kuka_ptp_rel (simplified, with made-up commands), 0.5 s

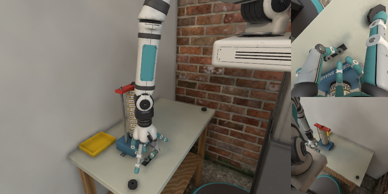R joints -45 71 102 -2 8 47, 374 310 50, 0 -1 -100, 100 -1 0, 35, tips 0 -26 147, 109 -35 132, 15 21 147, -15 20 147, -112 -37 130. Torso joints 890. Base. Camera 20 763 543, 56 -74 -37, -81 -59 -4

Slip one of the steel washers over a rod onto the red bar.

PTP_REL {A1 -0.06, A2 1.51, A3 -1.35, A4 0.07, A5 -0.15, A6 -0.01}
GRIP(35.4)
SET_index({index_x -1.3, index_y 0.6, index_z 1.5})
